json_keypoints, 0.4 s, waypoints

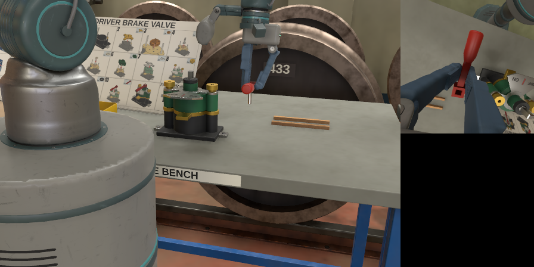R 374 -349 1001, -14 6 -99, 23 97 3, 13. Camera -670 -273 1251, 94 3 -33, 4 -100 1
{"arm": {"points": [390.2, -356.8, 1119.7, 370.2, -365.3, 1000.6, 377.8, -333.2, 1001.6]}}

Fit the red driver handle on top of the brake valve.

{"arm": {"points": [417.5, -210.9, 1184.8, 415.3, -215.9, 1064.5, 419.8, -196.5, 1065.3]}}
